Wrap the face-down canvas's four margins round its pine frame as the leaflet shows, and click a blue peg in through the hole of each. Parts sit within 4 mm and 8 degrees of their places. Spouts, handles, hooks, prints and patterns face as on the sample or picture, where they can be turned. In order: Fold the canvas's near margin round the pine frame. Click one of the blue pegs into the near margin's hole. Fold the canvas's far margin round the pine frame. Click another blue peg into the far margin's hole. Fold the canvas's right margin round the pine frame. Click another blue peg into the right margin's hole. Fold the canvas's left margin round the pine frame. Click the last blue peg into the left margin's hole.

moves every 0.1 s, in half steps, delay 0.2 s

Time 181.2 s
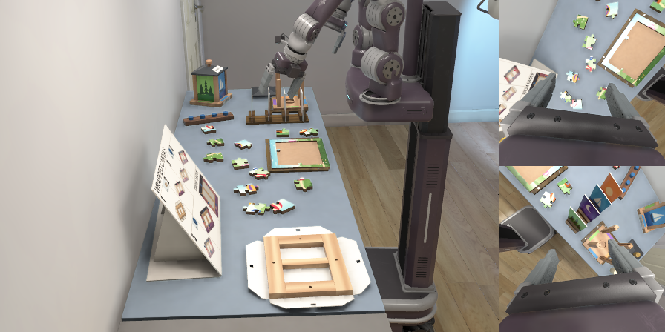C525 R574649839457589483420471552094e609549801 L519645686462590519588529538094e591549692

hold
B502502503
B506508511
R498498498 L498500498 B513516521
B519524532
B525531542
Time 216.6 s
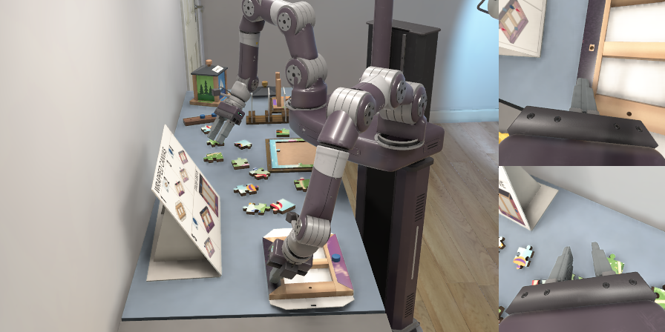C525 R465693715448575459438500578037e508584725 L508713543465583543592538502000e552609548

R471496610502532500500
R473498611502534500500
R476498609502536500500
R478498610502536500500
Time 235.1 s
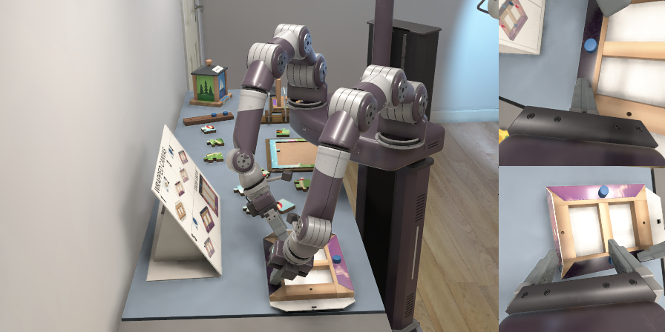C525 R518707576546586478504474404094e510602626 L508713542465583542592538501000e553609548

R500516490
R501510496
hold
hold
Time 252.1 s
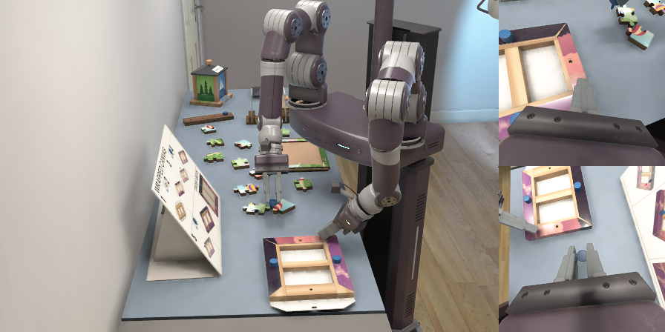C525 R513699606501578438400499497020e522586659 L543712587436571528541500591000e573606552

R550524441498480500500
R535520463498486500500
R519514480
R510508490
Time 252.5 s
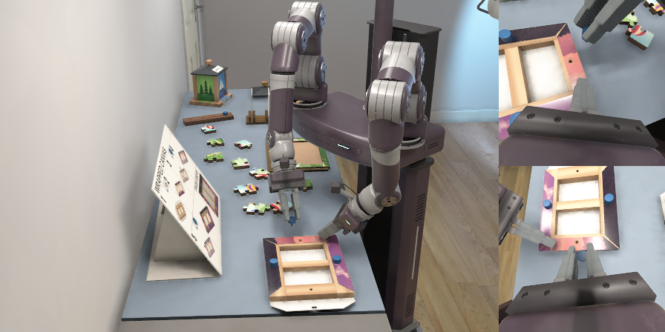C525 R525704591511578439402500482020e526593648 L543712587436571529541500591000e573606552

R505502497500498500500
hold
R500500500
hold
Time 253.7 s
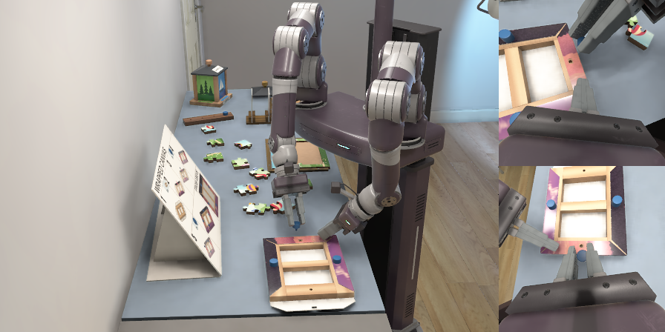C525 R527706589513578439402500479020e527595646 L543712587436571529541500591000e573606552

hold
R505504485
R511508468
R509512467
R507514477
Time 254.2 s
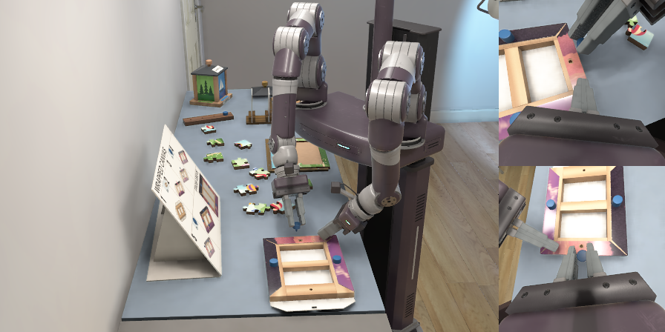C525 R528706588513578439402500479020e527596645 L543712587436571528541501591000e573606552

R503514488
R500514498
R500518502
R500520502
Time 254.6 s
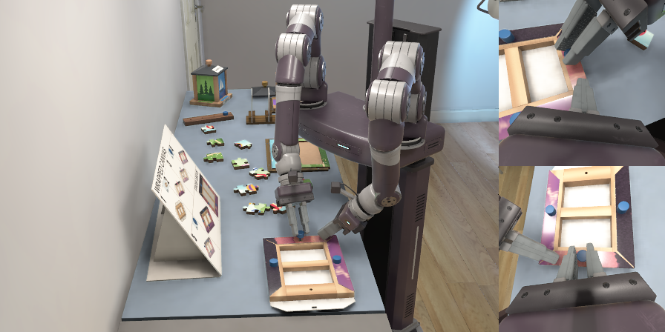C525 R529709582513578439402500479020e528600641 L543712587436571529541500591000e573606552

R498522500
R498526500
hold
hold
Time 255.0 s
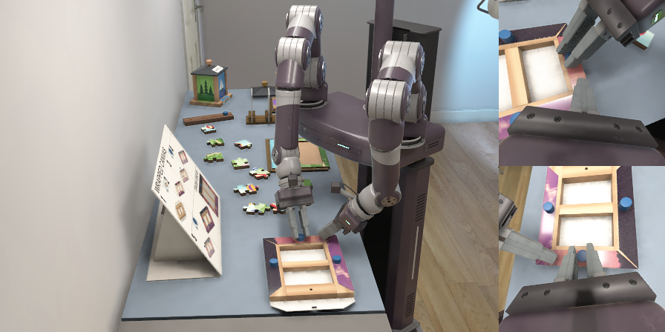C525 R529712583513578438402500479020e528603640 L543712587436571528541501591000e573606552

R498508500
R498498500
R498496500
hold
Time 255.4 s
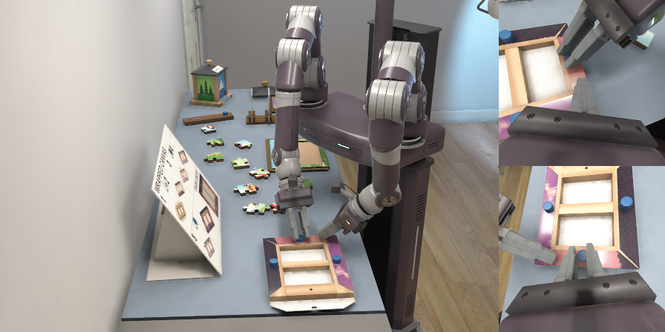C525 R529713582513577438402500479020e528603640 L543712587436571528541501591000e573606552

hold
R498506500 L500490498
R498514500 L500468490501498494510
R499516504 L499456459504492491506
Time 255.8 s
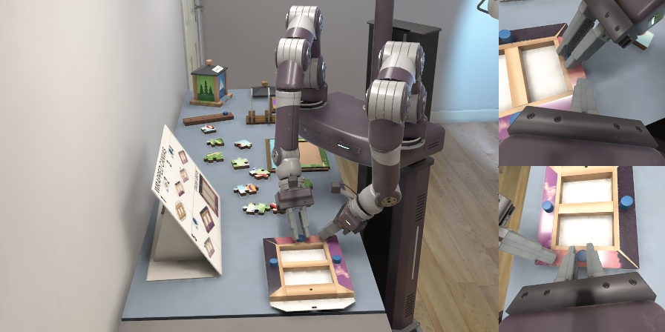C525 R529713582513578439402500479020e528602640 L543712587436571529541500591000e573606552

L498460426507484487519
L497472401510482484500
L497484393510482482530
L498492389510480484500
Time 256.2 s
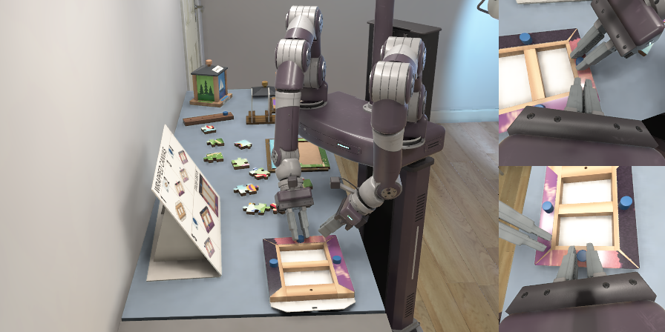C525 R529713582513577438402500479020e528603640 L543705579438574527535495594023e575594552

L498494391510480484525
L498498391510480484500
L498502391510480484516
L497508393510480484500
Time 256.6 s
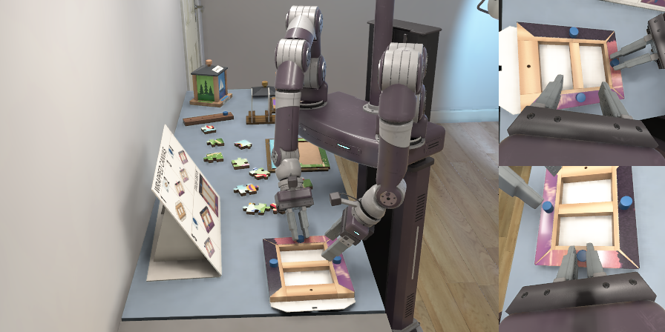C525 R529713582513577438402500479020e528603640 L542702555445579525521484597078e577588548

L498514399508480483500
L498520426505484487500
L499524457504488491500
L498518481
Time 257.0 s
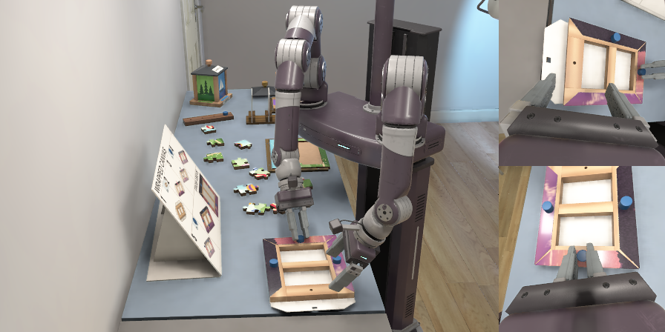C525 R529713582513577438402500479020e528603640 L542704532451584524504475597094e578592542

L498510491500496498500
hold
L498502500
hold
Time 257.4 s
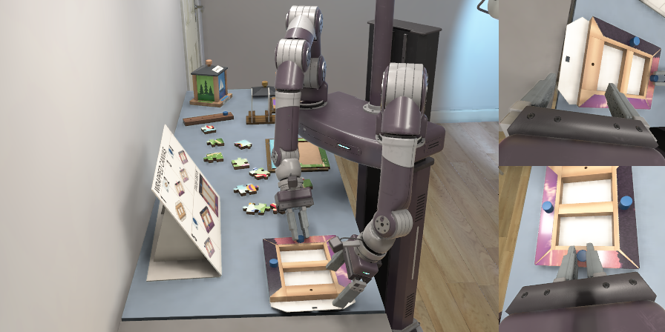C525 R529713582513577438402500479020e528603640 L542708525454586523498472596094e577596539

L500500502
hold
hold
L497514503
L495528505
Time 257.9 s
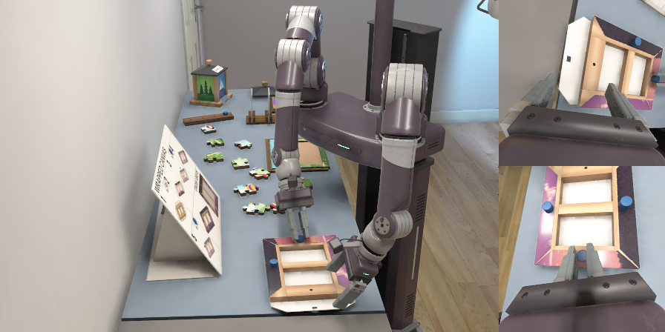C525 R529713582513577438402500479020e528603640 L542708525454586523497473596094e577597539

L496530507
L497522512
L498510518
L498498518
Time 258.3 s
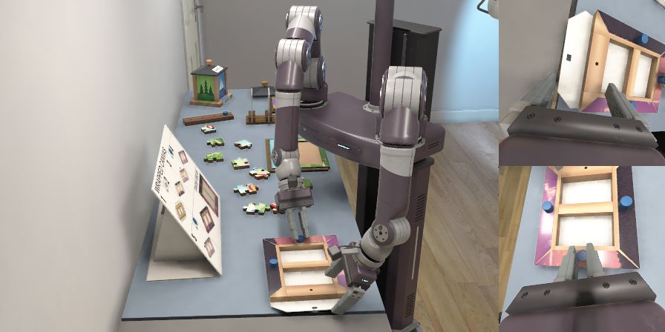C525 R529713582513577438402500479020e528603640 L541714526454586523497472596094e576601538

L496490518
L497484522
L498478528503498503500
L501476533505498507500
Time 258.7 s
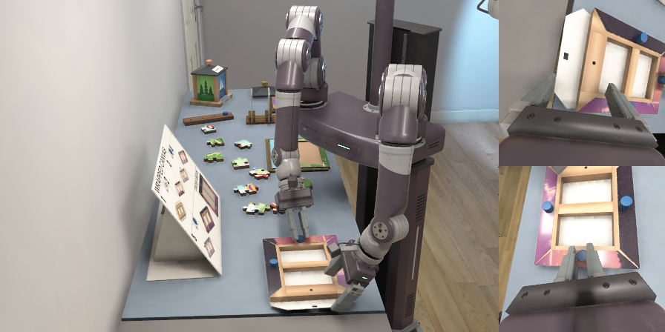C525 R529713582513577438402500479020e528603640 L541712528454586521497474597094e576599539

L504480538506498510500
L504482538504498511500
L502484535504498511500
L503488533502498511500
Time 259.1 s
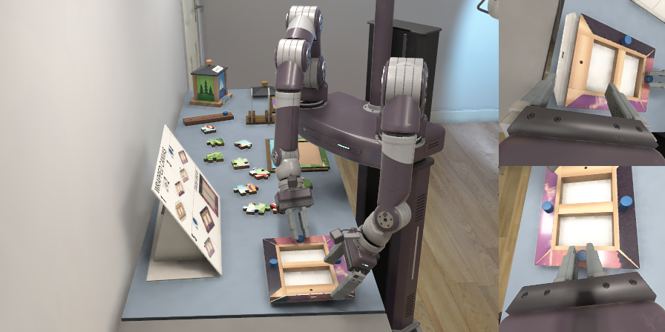C525 R529713582513577438402500479020e528603640 L542708534449583521496474596094e577595541

L505496534502496511500
L505504534501496513500
L505510532501498513500
L506514530502498511500
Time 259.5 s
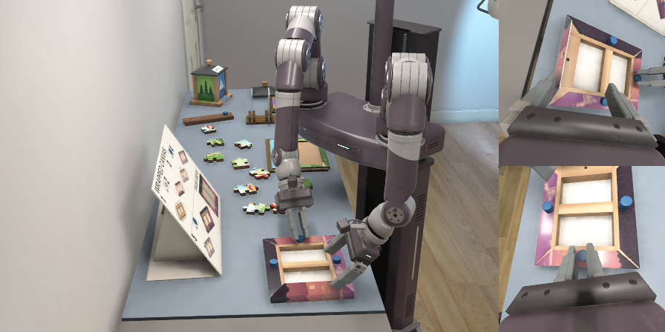C525 R529713582514577438402500479020e528603640 L543706541441578520497473596094e580593542

L505518524502496509500
L503518513
L503514507502498502500
L501508504
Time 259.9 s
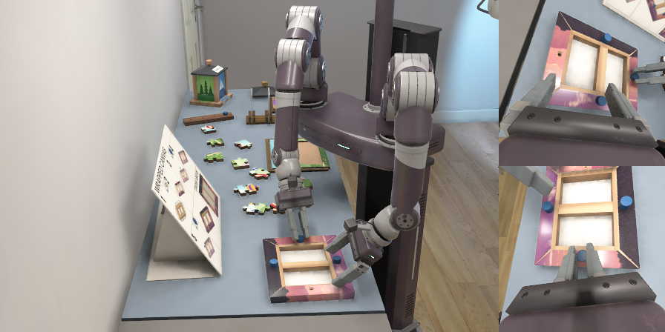C525 R529713582513577438402500479020e528603640 L544709545434573518497473596094e584598541

hold
hold
R499506504
R499500504502500500514
R499498504
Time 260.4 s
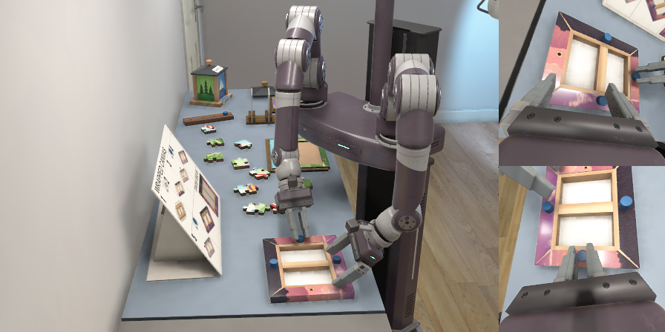C525 R529713582513577438402500479020e528603640 L544709545433572517497475597094e585600540

hold
hold
hold
hold
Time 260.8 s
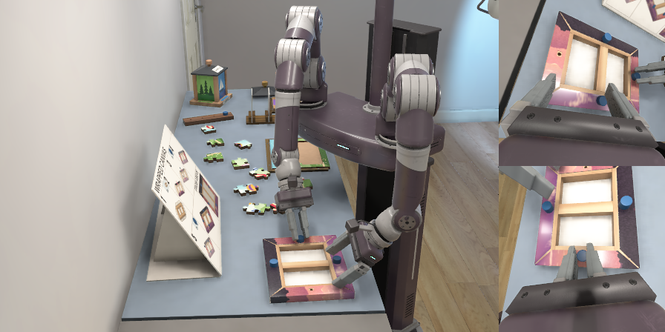C525 R529713582514578438402500479020e528603640 L544709545433572517497474597094e585599540

R499494504
R495478505500502500500
R485462513500506500500
R463458537500514500500
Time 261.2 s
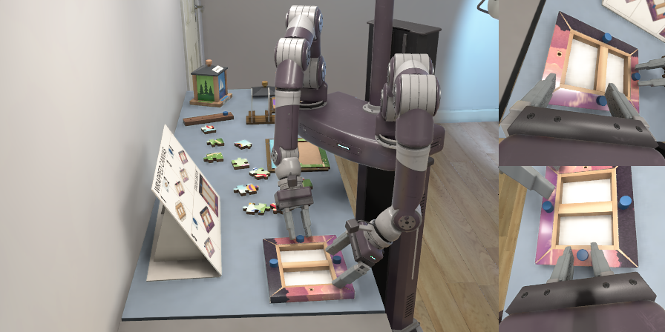C525 R529711583513578439402500479034e528602641 L544709545433572517497474597094e585599540

R441462561500522500500
R432470577500526498500e474462545 Le498506500
R430478583502526498500
R434484586502528500500
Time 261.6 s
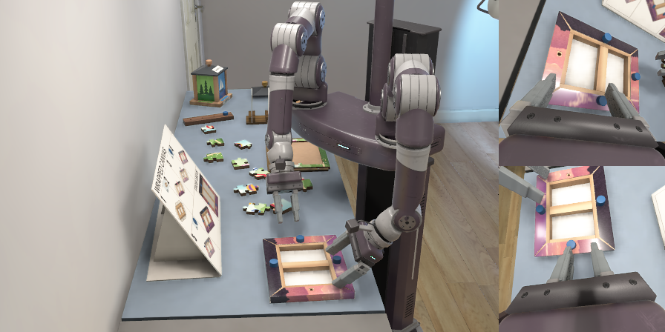C525 R519703592506578437400500491034e526594648 L544709545433572517497474597094e585599540

R439490591502528500500
R440490593500528500500
R442492594500528500503
R444494594502530500500
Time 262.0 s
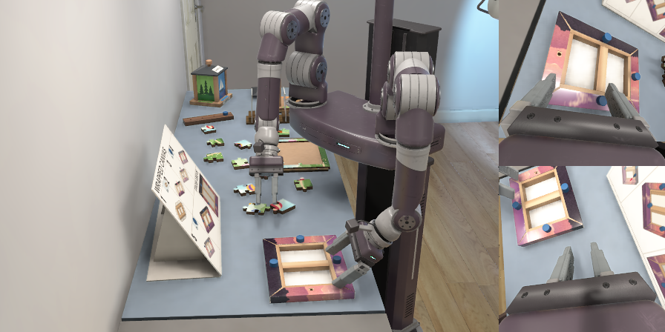C525 R505699611494578438401501511034e520588659 L544709545433572517497474597094e585599541

R448496597502530498500
R451496600502530498500
R451498600502530500500
R455500603502530500500
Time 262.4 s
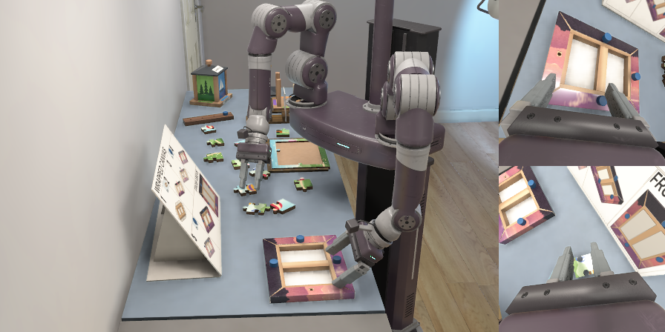C525 R493698632482578440405502532037e515585671 L544709545433572517497474597094e585599541

R456500605502532500500
R459500603502532498500
R461502604502530498500
R462502606502532500500
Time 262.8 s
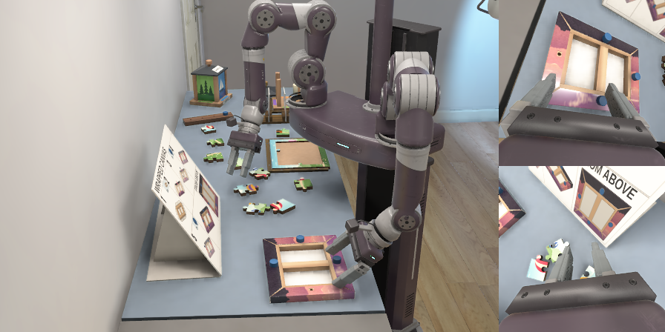C525 R484698654469578446415503552037e511584685 L544709545433572517497475597094e585599541

R464502607502532500500
R467504610502532498500
R468504608502532498500
R469502610502534498500
